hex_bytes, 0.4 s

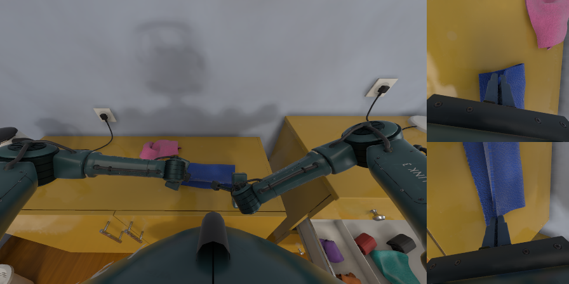R 90 525 307, 1 76 64, 0 -64 76, 3. L -142 527 350, -13 86 49, 37 -42 83, 4. Base. Head 0 43. Camera 798, 0 68 73, 100 0 0

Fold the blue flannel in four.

8027C58067FC80C806FFF7F97CD8137EE8067F7FFF800800800800800
